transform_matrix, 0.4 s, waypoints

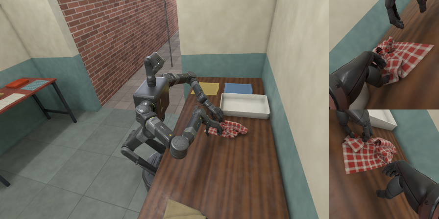R 447 -53 65, 2 -11 -99, 86 51 -4, 59, tips 15 10 124, 21 84 126, 4 84 125, -12 85 122, -27 86 109. L 463 146 21, 33 -12 -94, -77 54 -34, 29, tips 14 -27 123, 21 -70 125, 4 -70 125, -13 -65 121, -27 -68 110. Base. Camera 525 -1006 986, -33 75 -58, 94 31 -13
right matrix: -0.511 0.859 0.019 0.447 0.853 0.510 -0.108 -0.053 -0.103 -0.039 -0.994 0.065; gripper: 0.059; thumb: 0.015 0.010 0.124; index: 0.021 0.084 0.126; middle: 0.004 0.084 0.125; ring: -0.012 0.085 0.122; little: -0.027 0.086 0.109
left matrix: -0.546 -0.770 0.330 0.463 -0.834 0.539 -0.122 0.146 -0.084 -0.342 -0.936 0.021; gripper: 0.029; thumb: 0.014 -0.027 0.123; index: 0.021 -0.070 0.125; middle: 0.004 -0.070 0.125; ring: -0.013 -0.065 0.121; little: -0.027 -0.068 0.110
base: 0.000 0.000 0.000

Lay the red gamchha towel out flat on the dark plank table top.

right matrix: -0.674 0.738 0.021 0.402 0.732 0.672 -0.109 -0.024 -0.094 -0.058 -0.994 0.061; index: 0.021 0.083 0.126; middle: 0.004 0.083 0.126
left matrix: -0.545 -0.771 0.329 0.463 -0.834 0.537 -0.122 0.147 -0.083 -0.341 -0.936 0.015; gripper: 0.034; thumb: 0.015 -0.022 0.124; middle: 0.004 -0.071 0.125; ring: -0.013 -0.066 0.121; little: -0.027 -0.067 0.110
